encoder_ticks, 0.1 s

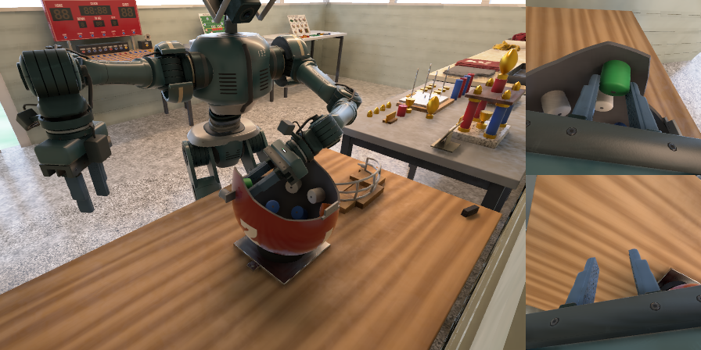R joints 112 61 -104 68 -83 99 -51, 504 -476 258, 0 -1 -100, -84 55 0, 40. L joints 74 3 -72 60 -66 55 -57, 518 -182 196, -11 -86 -49, -99 13 0, 33. Torso joints 321. Base. Camera 1019 -423 556, -75 41 -51, 48 88 0
3319,2739,869,2817,1106,3177,1471,40,2888,2080,1225,2735,1302,2675,1402,33,321,0,0,2048

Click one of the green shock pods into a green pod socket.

3316,2739,869,2810,1107,3175,1464,40,2889,2053,1222,2716,1300,2661,1402,0,321,0,0,2048
